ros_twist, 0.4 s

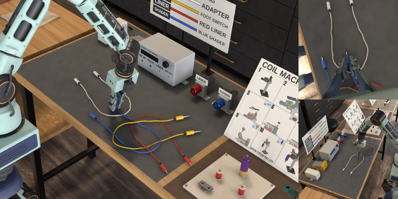R 454 -71 23, 2 26 -97, 99 -11 0, 11. Base. Camera -510 -1113 1175, 58 53 -62, 70 -72 5

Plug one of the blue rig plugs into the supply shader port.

twist: {linear: {x: 0.041, y: -0.002, z: 0.079}, angular: {x: 0.00, y: 0.00, z: -0.22}}
gripper: {position: 0.000}
cmd_vel: {linear: {x: 0.000, y: 0.000}, angular: {z: 0.000}}
